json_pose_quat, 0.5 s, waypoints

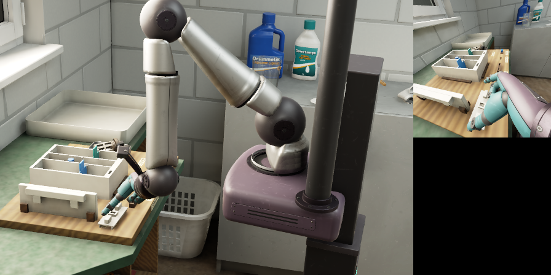R 454 68 80, 69 8 -72, 13 -99 2, 72, tips 15 -12 123, 15 106 124, 7 44 74, -10 40 66, -21 40 59. Base. Camera -169 1258 819, 28 -88 -39, -95 -32 4
{"arm": {"position": [0.454, 0.068, 0.080], "rotation": [0.017, -0.925, -0.064, -0.374], "gripper": 0.072, "thumb": [0.015, -0.012, 0.123], "index": [0.015, 0.106, 0.124], "middle": [0.007, 0.044, 0.074], "ring": [-0.010, 0.040, 0.066], "little": [-0.021, 0.040, 0.059]}, "base": [0.000, 0.000, 0.000]}

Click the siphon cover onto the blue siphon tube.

{"arm": {"position": [0.453, 0.067, 0.047], "rotation": [0.018, -0.930, -0.045, -0.366], "index": [0.015, 0.105, 0.123], "middle": [0.006, 0.044, 0.074], "little": [-0.021, 0.039, 0.059]}}
